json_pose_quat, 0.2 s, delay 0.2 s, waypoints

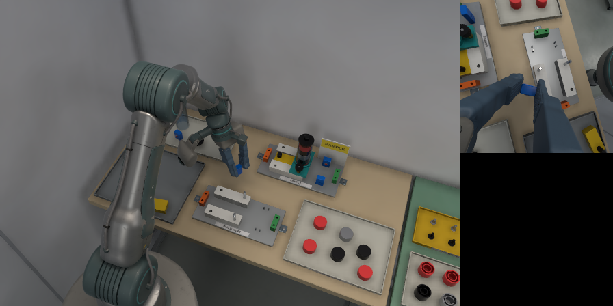R 518 21 122, -13 -39 -91, -95 33 0, 25. Base. Camera -148 -421 1261, 50 35 -79, 55 -84 -2
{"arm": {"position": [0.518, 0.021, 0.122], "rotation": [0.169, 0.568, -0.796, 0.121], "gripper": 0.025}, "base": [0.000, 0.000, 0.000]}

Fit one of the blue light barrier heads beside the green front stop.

{"arm": {"position": [0.459, -0.060, 0.109], "rotation": [0.201, 0.288, -0.934, 0.060], "gripper": 0.000}, "base": [0.001, 0.001, 0.000]}
